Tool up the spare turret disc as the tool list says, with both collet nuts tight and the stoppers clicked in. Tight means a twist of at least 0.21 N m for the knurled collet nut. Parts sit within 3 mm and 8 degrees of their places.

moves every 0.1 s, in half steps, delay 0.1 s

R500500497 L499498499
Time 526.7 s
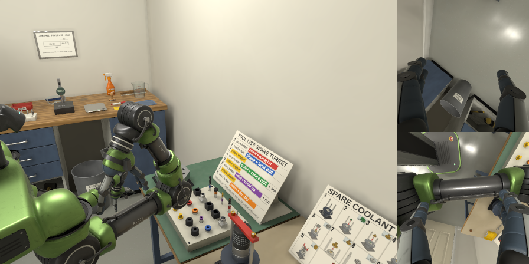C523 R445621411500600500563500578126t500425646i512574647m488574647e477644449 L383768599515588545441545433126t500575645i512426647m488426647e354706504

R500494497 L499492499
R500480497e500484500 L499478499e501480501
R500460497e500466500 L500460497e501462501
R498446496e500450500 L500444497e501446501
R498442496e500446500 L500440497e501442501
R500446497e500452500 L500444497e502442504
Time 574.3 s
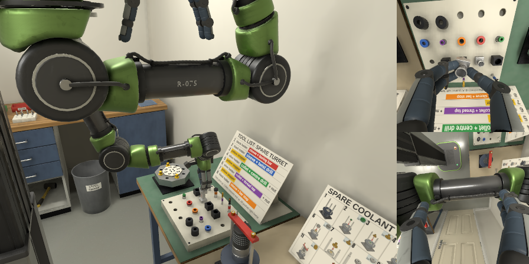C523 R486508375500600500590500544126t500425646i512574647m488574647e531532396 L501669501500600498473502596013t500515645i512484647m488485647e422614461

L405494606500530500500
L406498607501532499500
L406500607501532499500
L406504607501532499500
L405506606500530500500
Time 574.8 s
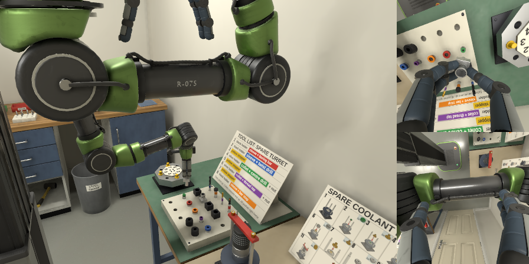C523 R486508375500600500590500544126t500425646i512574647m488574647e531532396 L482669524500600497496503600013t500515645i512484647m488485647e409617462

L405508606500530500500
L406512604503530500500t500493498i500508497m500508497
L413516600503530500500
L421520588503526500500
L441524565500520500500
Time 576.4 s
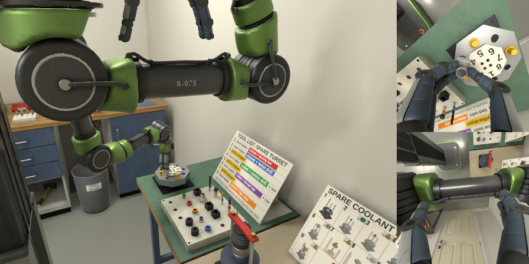C523 R486508375500600500590500544126t500425646i512574647m488574647e531532396 L459678551499600498522502598013t500515645i512485646m488486646e405617465

L500520497
L498530496
L497534497
L497534497
L499524499
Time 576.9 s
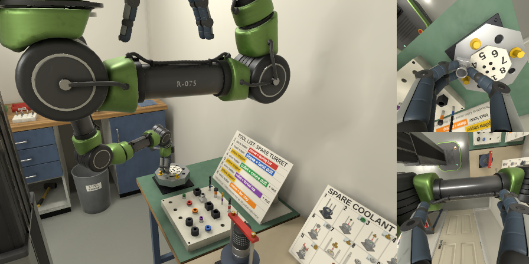C523 R486508375500600500590500544126t500425646i512574647m488574647e531532396 L459684551499600498522502598013t500515645i512485646m488486646e405617465

L499516499
hold
L499502499
hold
hold
hold
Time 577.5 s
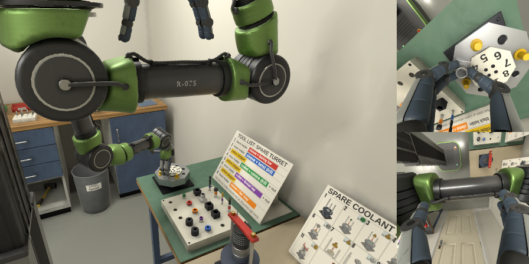C523 R486508375500600500590500544126t500425646i512574647m488574647e531532396 L459686551499600499522502598014t500516646i512484646m488485647e405617465

Lt500496499i500503499m500503499
L499500499t500501500i500501500m500501500
Lt500502500i500498500m500498500
Lt500503500i500497500m500497500
Lt500504500i500496500m500496500
hold
Lm500497500
hold
L499492499
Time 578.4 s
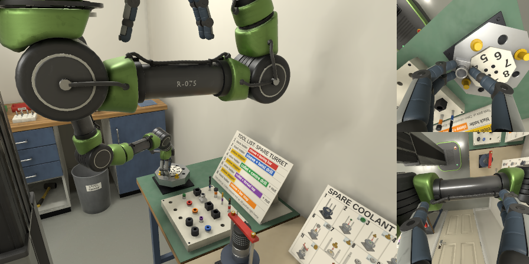C523 R486508375500600500590500544126t500425646i512574647m488574647e531532396 L459687551499600499522502598023t500521646i512480647m488481647e405617465

L499480499
L508464491t500502500i500498500m500498500
L524448478500502500500
L549446458500504500500m500498500
L574456437500506500500
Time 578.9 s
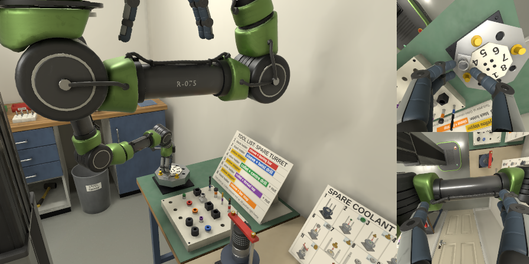C523 R486508375500600500590500544126t500425646i512574647m488574647e531532396 L462680548499600499523501597026t500522646i512479647m488479647e405617464

L593474420500506500500
L603490413500506500500
L607504411499506499500
L605514413500506497500
L604522411500506497500
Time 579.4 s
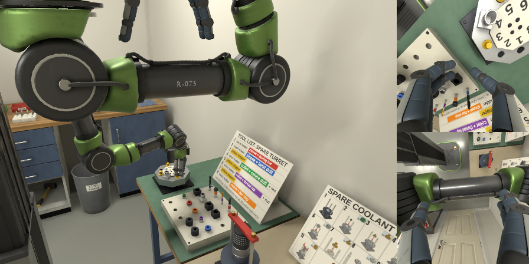C523 R486508375500600500590500544126t500425646i512574647m488574647e531532396 L483678531499600499527501596027t500523646i512478647m488478647e409617463

L603528413500506497500
L596540417499506499500
L587552426499506499500
L567558442
L542554465
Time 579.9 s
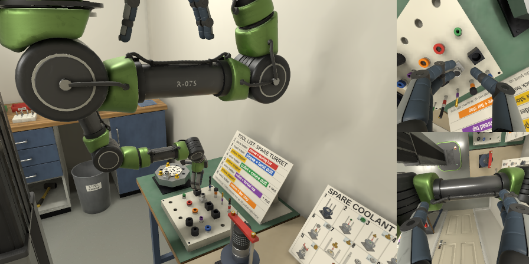C523 R486508375500600500590500544126t500425646i512574647m488574647e531532396 L502687515499600499531501595027t500523646i512478647m488478647e419615464

L518544484
L503530494
L499518499
hold
L499502499501500499500
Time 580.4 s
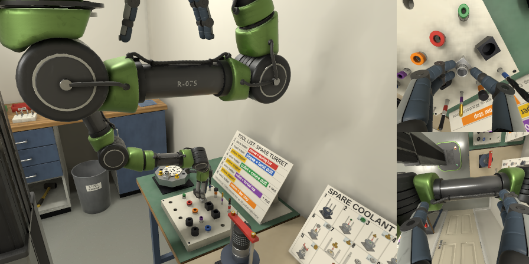C523 R486508375500600500590500544126t500425646i512574647m488574647e531532396 L505693513500600499531501595027t500523646i512478647m488478647e422614465

hold
L499498499
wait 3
L497498500
hold
hold
L497500500t500494500i500505500m500505500
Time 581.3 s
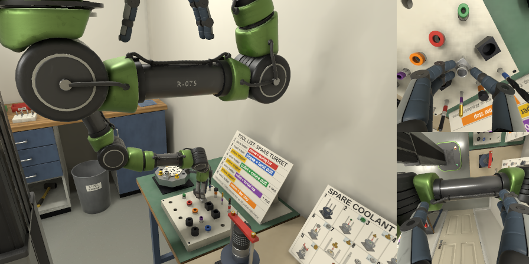C523 R486508375500600500590500544126t500425646i512574647m488574647e531532396 L505693513500600500531500595027t500523646i512478647m488478647e422614464

L497502500
Lt500494500i500505500m500505500
Lt500494500i500505500m500505500
Lt500497500i500505500m500505500
Lt500500499i500505500m500502500
Lt500497498i500501499m500502499
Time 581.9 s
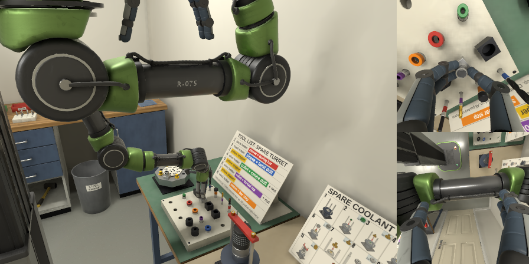C523 R486508375500600500590500544126t500425646i512574647m488574647e531532396 L504694513500600500531500595014t500516645i512485647m488484647e422614465

Lt500493497i500503498m500504498
Lt500489497i500504498m500506498
L500496500t500489497i500506498m500507498
L499484499
L499468499i500507498m500508497
L497434500t500492497m500509497
L492406506500498500500
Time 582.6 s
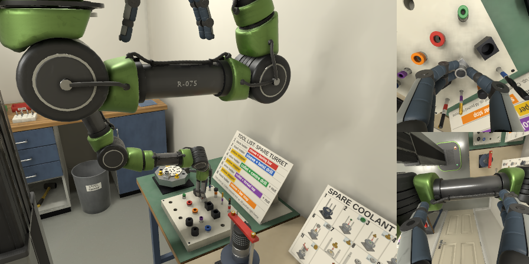C523 R486508375500600500590500544126t500425646i512574647m488574647e531532396 L505690513500600500531500595012t500514645i512485647m488484647e420614464

L472392526500490500500
L447398549499480501500
L425416575499472501500
L410436591499466501500
L400456599499462501500
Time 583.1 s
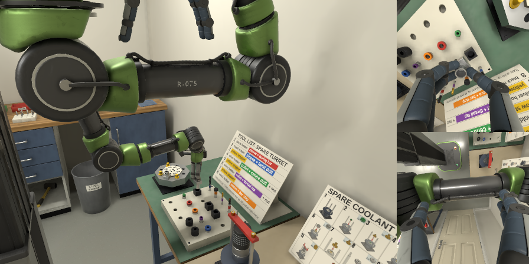C523 R486508374500600500590500544126t500425646i512574647m488574647e531532396 L494671524500600499518501598012t500514645i512485647m488484647e415616465

L398468601499460501500
L396478603499460501500
L396484603500460500500
L396492603500460500500
L396498603501460501500
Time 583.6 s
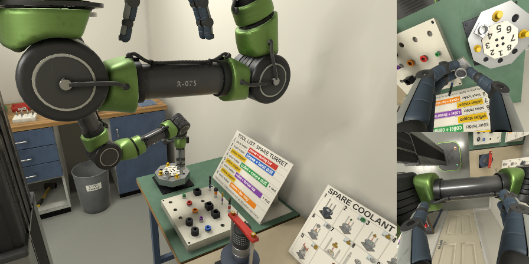C523 R486508375500600500590500544126t500425646i512574647m488574647e531532396 L474666545501600498489502599012t500514645i512485647m488484647e412615469

L395506601501460501500
L396514600501460501500
L400524596500460500500
L410534588500464500500
L432540565500474500500
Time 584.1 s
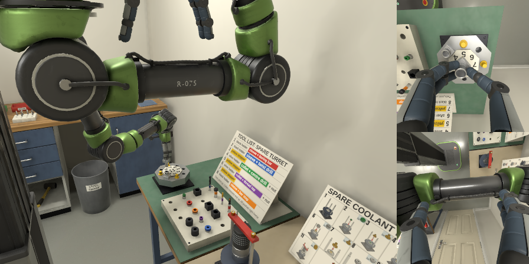C523 R486508375500600500590500544126t500425646i512574647m488574647e531532396 L453670567502600497461503592012t500514645i512485647m488484647e412614478

L457542539501484501500
L481534515
L493524504
L499510499
L500502497
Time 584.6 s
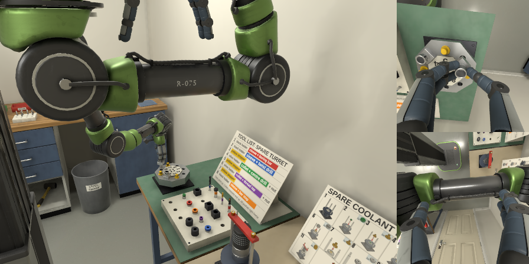C523 R486508375500600500590500544126t500425646i512574647m488574647e531532396 L448677572501600498455503589012t500514645i512485647m488484647e413612482

hold
hold
hold
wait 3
L501496496
hold
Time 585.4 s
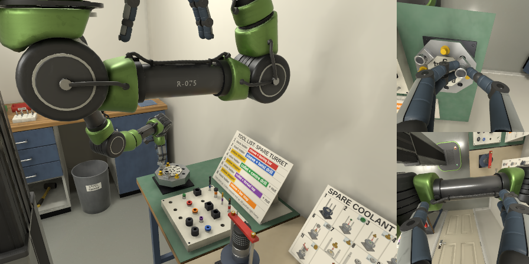C523 R486508375500600500590500544126t500425646i512574647m488574647e531532396 L448678572501600498455502589012t500514645i512485647m488484647e413612482

hold
hold
L496498499499500499500
L493498499499498499500
L492502500
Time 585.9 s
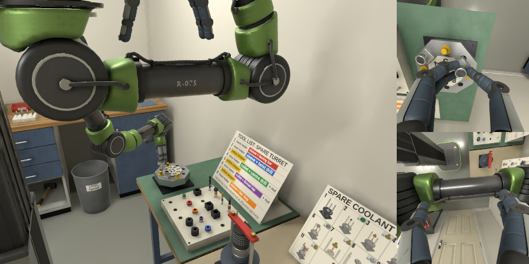C523 R486508375500600500590500544126t500425646i512574647m488574647e531532396 L448678572502600497455503589012t500514645i512485647m488484647e413612482

L496508499
L497520497
L500530497
L500534497t500493497i500507497m500510496
L499532499
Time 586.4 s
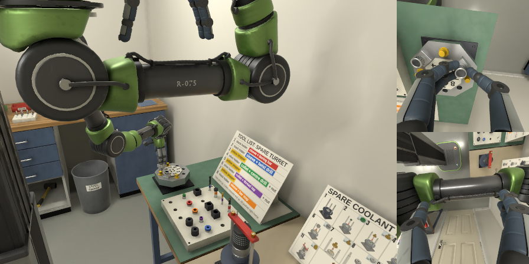C523 R486508375500600500590500544126t500425646i512574647m488574647e531532396 L448682572502600497454503589012t500514645i512485647m488484647e413612483

L497524497
L497516497
hold
hold
hold
